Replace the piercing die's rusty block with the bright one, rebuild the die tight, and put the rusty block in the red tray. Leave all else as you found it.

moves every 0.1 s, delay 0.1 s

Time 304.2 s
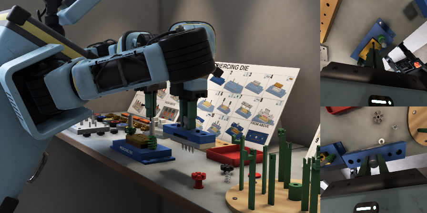C509 R514569567500600500551500414024e509517490 L489572618500600500446500416004e449528683

L499504500
L499504500
L499503500500498500500
L499502500500488500500
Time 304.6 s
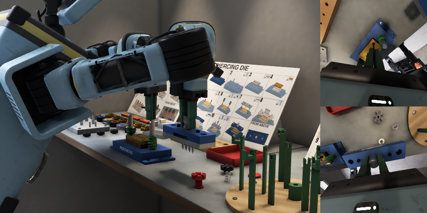C509 R514569567500600500551500414024e509517490 L489573618500600500446500416004e449529684

L499501500500478500500
L499500500500473500500
L499500500500472500500
L499500500500472500500
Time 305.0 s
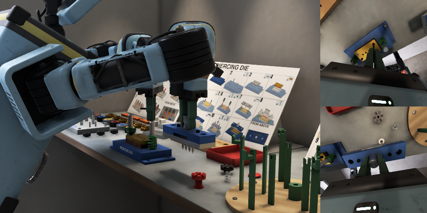C509 R514569567500600500551500414024e509517490 L489574618500600500476500403004e449529684

L499500500500472500500e499496501
L499500500500472500500
L499500500500474500500
L499500500500484500500
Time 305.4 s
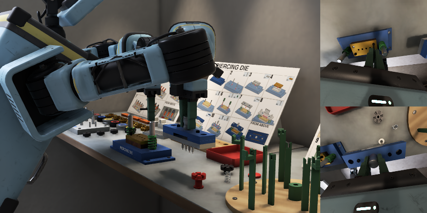C509 R514569567500600500551500414024e509518490 L489574618500600500517500401004e449527684

L498500500500494500500
hold
hold
L499500500500478500500
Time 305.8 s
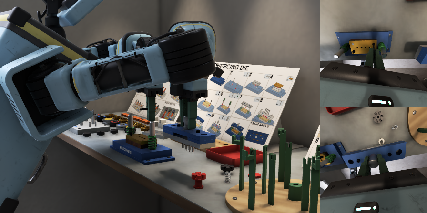C509 R514569567500600500551500414024e509518490 L489574618500600500527500404004e449527684

L499500500499455500500
L499500500499446500500e499493500
L499500499500445500500
L499500499500445500500
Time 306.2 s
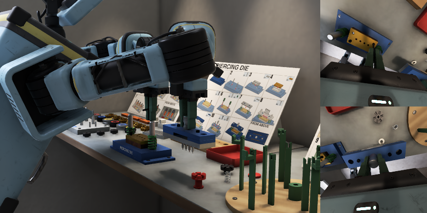C509 R514569567500600500551500414024e509518490 L489574618500600500578500437004e448525684

L499500499500445500500
L499500499499445500500
L499500499499445500500e498491500
L499500499499445499500
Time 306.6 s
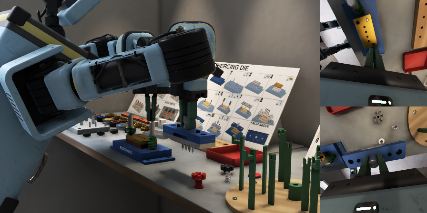C509 R514569567500600500551500414024e509517490 L489574618500600501599500514004e448523683

L499500499500445499500
L499500499499445500500
L499500499499445500500
L499500499499445500500
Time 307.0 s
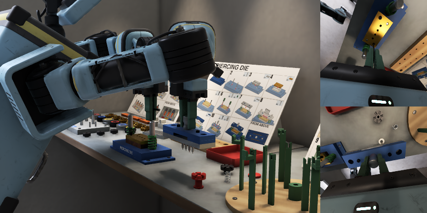C509 R514569567500600500551500414024e509517490 L489574618500600500557500582004e447519683

L499500499500445500500e498491499
L499500499500445500500
L499500500500446500500
L499500500499446500500e497488498
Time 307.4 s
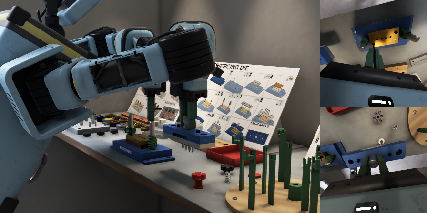C509 R514569567500600500551500414024e509517490 L489574618500600501480499598004e447516683

L499501500499445500500
L499501499500445500500
L499501499500445500500
L499501499500445500500
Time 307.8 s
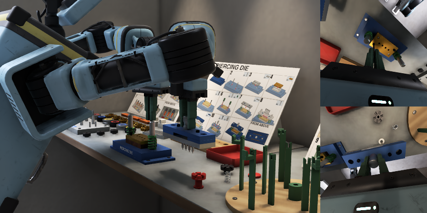C509 R514569567500600500551500414024e509517490 L489574618500600500415500553004e445511682

L499500499500449500500
L499497500500468500500
L499493500499492500500
L499493500499521500500
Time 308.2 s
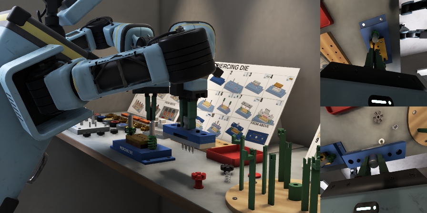C509 R514569567500600500551500414024e509517490 L489573618500600501400500497004e445507680

L499496500500545500500
L500499501500556500500e503511503
L500500501500557500500
L499500500500557499500
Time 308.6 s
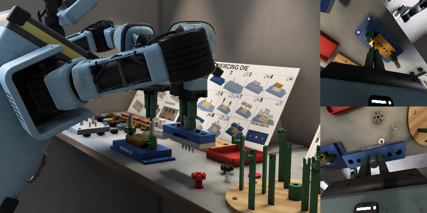C509 R514569567500600500551500414024e509517490 L489572618500600500418500558004e445510682

L499500500500558499500
L499500500500558500500e502508501
L499499500500558500500
L499499500500557500500
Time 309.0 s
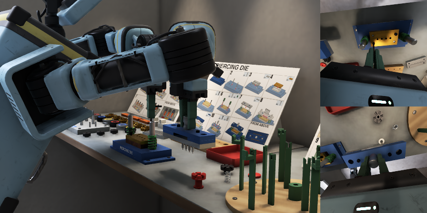C509 R514569567500600500551500414024e509517490 L489572618500600500490500600004e446515683

L499500501500557500500
L499500500500558500500
L499500500500558499500e501506501
L499500500500558500500
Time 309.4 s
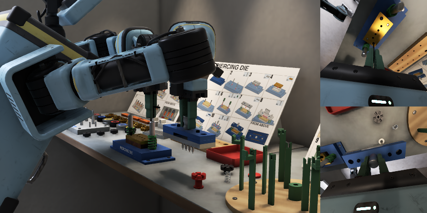C509 R514569567500600500551500414024e509517490 L489572618500600500569500573004e447519683

L499499500500558500500
L499499500500558500500
L499500500500558500500
L499500500500558500500e501505500
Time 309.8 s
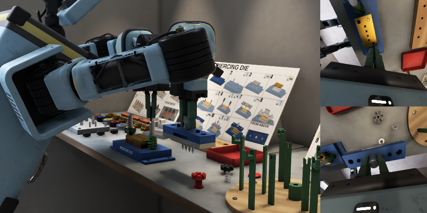C509 R514569567500600500551500414024e509517490 L489572618500600500600500495004e448523684

L499500500500557500500
L499499500500558500500
L499500500500554500500
L499503500500534500500
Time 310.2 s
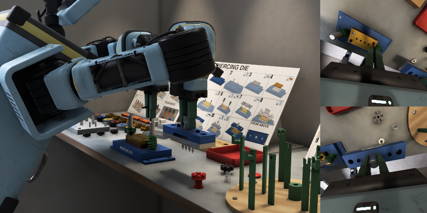C509 R514569567500600500551500414024e509517490 L489572618500600500562500422004e448525684

L499506500
L499505500
L499502500500500500500
hold
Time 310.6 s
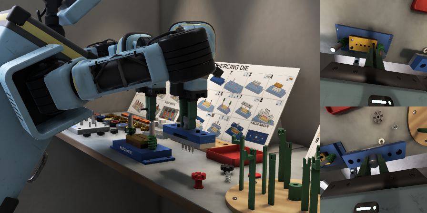C509 R514569567500600500551500414024e509517490 L489574618500600500545500411004e449528684

hold
L499500500500476500500
L499500500500452500500e499493500
L499500500500443500500
L499500500500443500500
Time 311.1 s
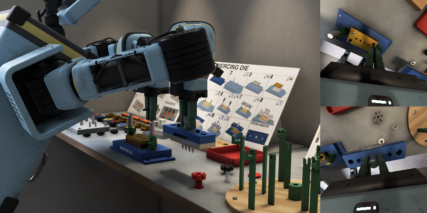C509 R514569567500600500551500414024e509517490 L489574618500600500580500439004e448526684

L499500500500442500500
L499500500500442500500
L499500500500442500500e498491500
L499500500500443500500
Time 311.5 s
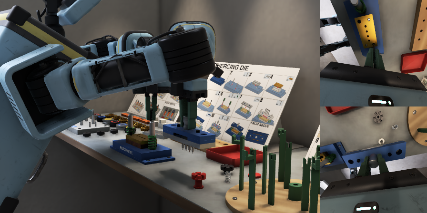C509 R514569567500600500551500414024e509517490 L489574618500600500598500521004e448524684

L499500500500443499500
L499500500500442499500
L500501500500442500500
L500501500500442500500e499491498
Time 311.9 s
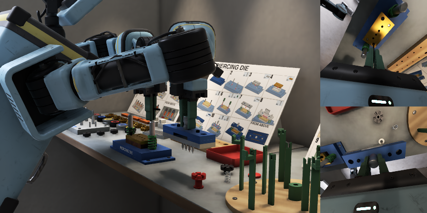C509 R514569567500600500551500414024e509517490 L489574618500600500549500587004e447521684

L499501500500442500500
L499501500500442500500
L499501500500443500500e498488497
L499501500500442500500
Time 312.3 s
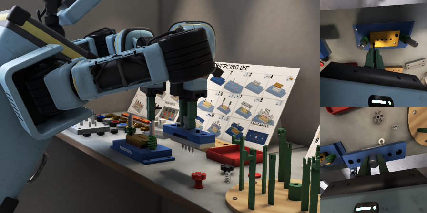C509 R514569567500600500551500414024e509517490 L489574618500600500466500594004e446517683

L499501500501442500500
L499501500500442500500
L499501500500443500500
L499500500500447500500
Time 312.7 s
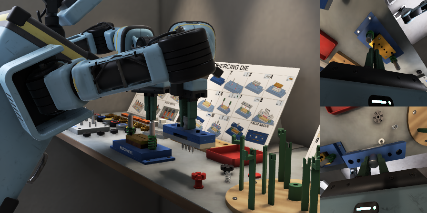C509 R514569567500600500551500414024e509517490 L489574618500600500406500535004e445512682

L499497500500466500500
L499493500500491500500
L499493500500522500500
L499497500500545500500
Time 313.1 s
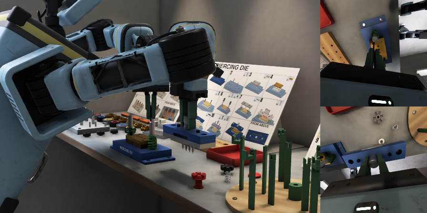C509 R514569567500600500551500414024e509517490 L489572618500600500400500502004e445509682

L500500500500556500500e503510502
L500500500500558500500
L499499500500557499500
L499500500500557499500
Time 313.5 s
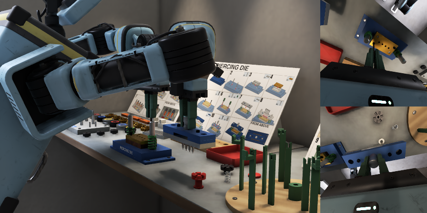C509 R514569567500600500551500414024e509517490 L489572618500600500433500574004e446513682

L499499500500557500500
L499500500500558500500e502507500
L499500500500558500500
L499499500500558499500
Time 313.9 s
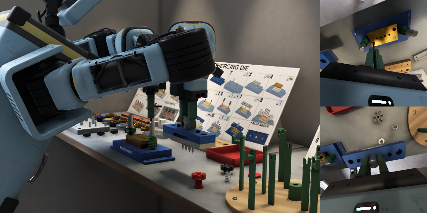C509 R514569567500600500551500414024e509517490 L489572618500600500511500599004e447517683

L499499500500558499500
L499500500500557500500
L499500501500558500500e502505499
L500500500500558500500
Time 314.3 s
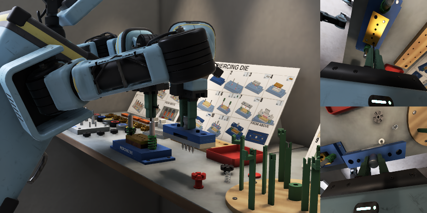C509 R514569567500600500551500414024e509518490 L489572618500600500582500557004e447522684

L499500500500558500500
L499500500500558500500
L499499500500558500500
L499499500500558500500
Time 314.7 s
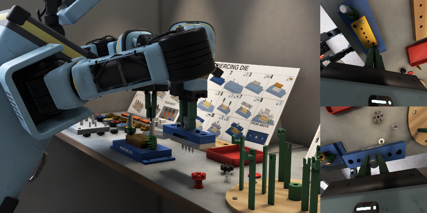C509 R514569567500600500551500414024e509517490 L489572618500600500597500474004e448524684

L499500500500557500500e501505500
L499500500500554500500
L499503500500534500500
L499506500500512500500
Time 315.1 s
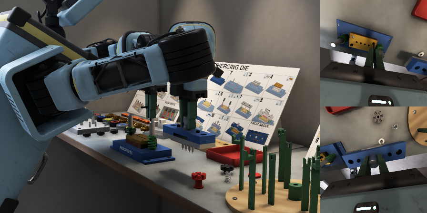C509 R514569567500600500551500414024e509518490 L489572618500600500549500413004e449527684

hold
hold
hold
L499500500500477500500
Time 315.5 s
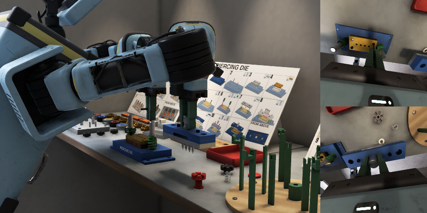C509 R514569567500600500551500414024e509518490 L489574618500600500546500411004e449528684

L499501500500453500500
L499501500500443500500e498492501
L499501500500442500500
L499501500500442500500
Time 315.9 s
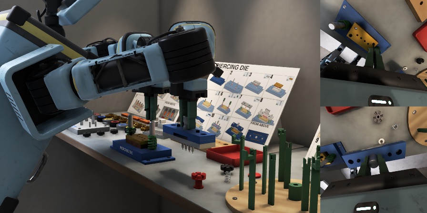C509 R514569567500600500551500414024e509517490 L489573618500600500591500458004e448527684

L499501500500443500500
L499501500500443500500
L499501500500442500500
L499501500500442500500e498491500
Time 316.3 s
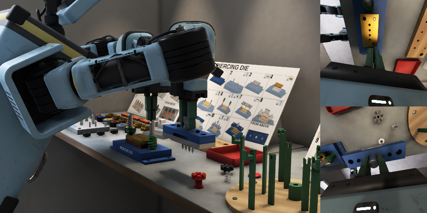C509 R514569567500600500551500414024e509517490 L489573618500600500591500541004e448524684

L499501500500442500500
L499501500500442500500
L500501500500443500500
L500501500500443500500
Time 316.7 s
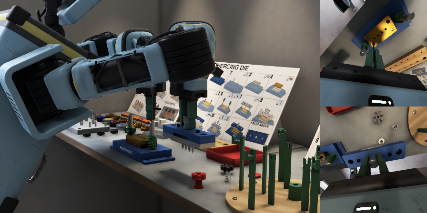C509 R514569567500600500551500414024e509517490 L489573618500600500529500596004e447521684

L500501500501442500500e498488498
L499501500501442500500
L499501500500442499500
L499501500500442499500
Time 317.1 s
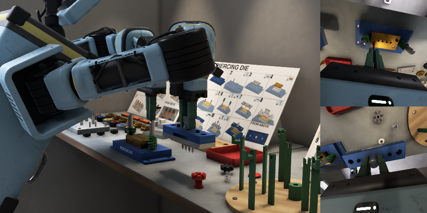C509 R514569567500600500551500414024e509517490 L489573618500600500447500585004e447517683

L500501500500442500500
L500501500500442500500
L500500500500446500500
L499497500500466500500
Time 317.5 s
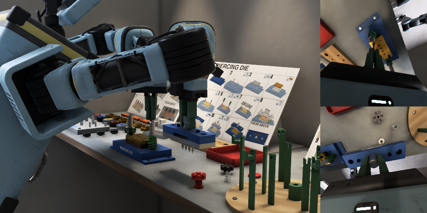C509 R514569567500600500551500414024e509517490 L489573618500600500401500515004e446513683

L499494500500491500500
L499493500500522500500
L499496500500546500500e501504501
L499500500500556500500
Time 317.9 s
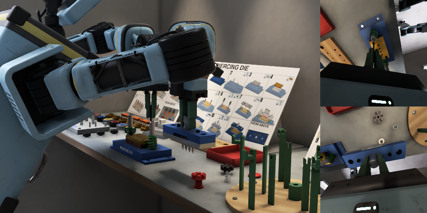C509 R514569567500600500551500414024e509517490 L489572618500600500402500519004e445512682

L500500500500557499500
L500500500500557499500
L499500500500558500500
L498499500500558500500
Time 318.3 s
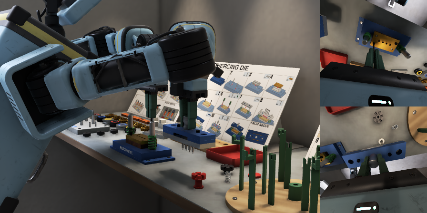C509 R514569567500600500551500414024e509517490 L489572618500600500450500587004e446516683

L499499500500557500500e501506501
L499500501500558499500
L499500500500558500500
L499500500500557500500
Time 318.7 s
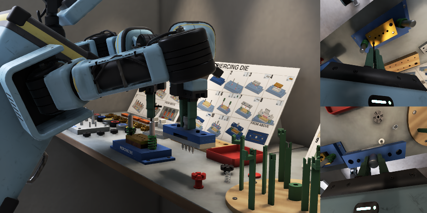C509 R514569567500600500551500414024e509517490 L489572618500600500533500595004e447519684

L499500500500558500500
L499499500500558500500e501505500
L499499500500558500500
L499499500500558500500
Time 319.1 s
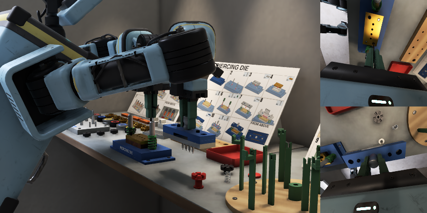C509 R514569567500600500551500414024e509517490 L489572618500600500593500537004e448523684

L499500500500557500500
L499500500500557500500
L499500500500558500500e500504501
L499500500500558500500
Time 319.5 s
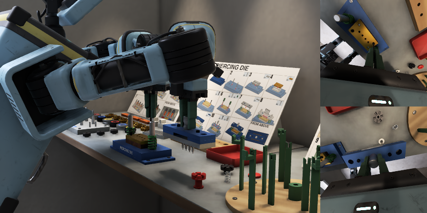C509 R514569567500600500551500414024e509517490 L489572618500600500589500455004e449526684

L499500500500554500500
L499503500500534500500
L499506500
L499505500500502500500
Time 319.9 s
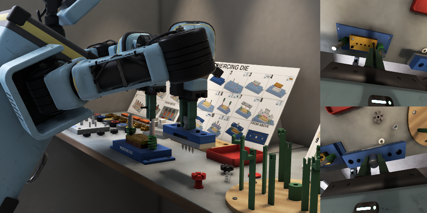C509 R514569567500600500551500414024e509517490 L489573618500600500546500411004e449528684

hold
hold
L499501500500476500500
L499501500500452500500
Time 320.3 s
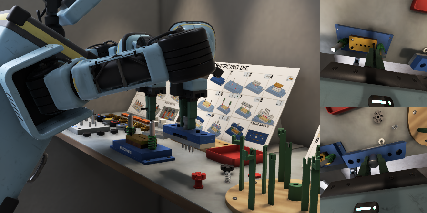C509 R514569567500600500551500414024e509517490 L489573618500600500549500413004e449529684

L499501500500443500500e499492500
L499501500500442500500
L499501500500441500500
L499501500500441500500
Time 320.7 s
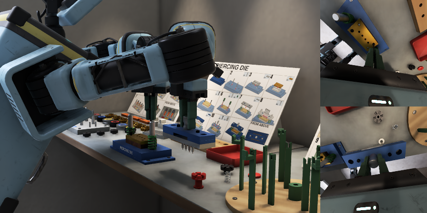C509 R514569567500600500551500414024e509518490 L489573618500600500597500477004e448527684

L499501500500441500500
L499501500500441500500
L499501500500441500500
L499501500500441500500e498491500
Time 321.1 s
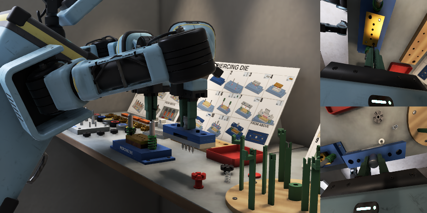C509 R514569567500600500551500414024e509518490 L489573618500600500581500558004e448525684

L499501500500441500500
L499501500500441500500
L500501500500441500500
L500501500500441500500
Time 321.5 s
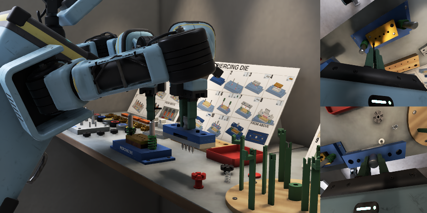C509 R514569567500600500551500414024e509518490 L489573618500600500509500600004e447521684

L499501500500441500500
L499501500501441499500e498490499
L499501500501441500500
L500501500500441500500
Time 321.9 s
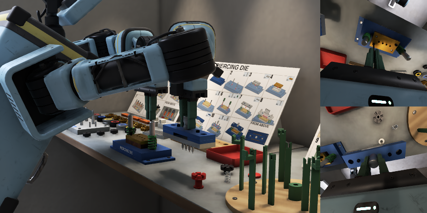C509 R514569567500600500551500414024e509517490 L489573618500600500430500572004e447518683

L499501500500442500500e497489499
L499500500500446500500
L499497500500466500500
L499494500500491500500
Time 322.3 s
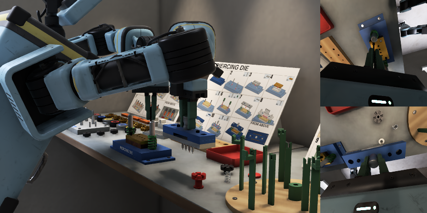C509 R514569567500600500551500414024e509517490 L489573618500600500400500500004e446514683

L499494500500522500500
L499497500500545500500
L500499500500555500500
L500500501500557500500e502508501
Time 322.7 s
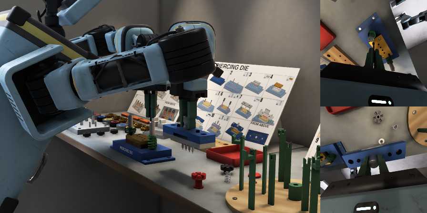C509 R514569567500600500551500414024e509517490 L489572618500600500408500539004e446514683

L499500501500558499500
L499499500500558499500
L499499500500557500500
L499500500500557500500
